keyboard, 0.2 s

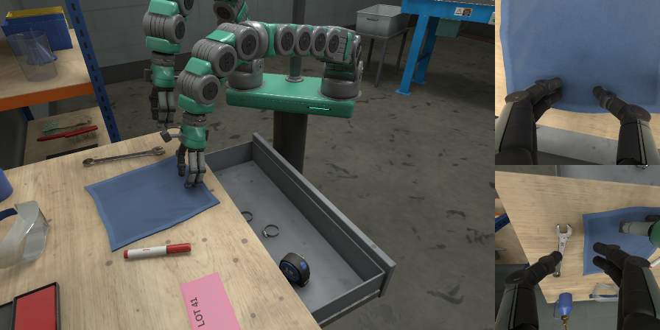R -258 419 803, -19 96 -21, 55 -7 -83, 46, tips 0 -32 145, 12 31 147, -12 31 147. L -174 521 667, -22 95 -23, -55 8 83, 46, tips 0 32 145, 12 -31 147, -12 -31 147. Camera 694, -2 59 81, 100 3 0

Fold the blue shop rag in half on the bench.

L> a1 k2 l1 x13 thumb 0 -9 -1 index 0 7 -1 middle 0 7 -1
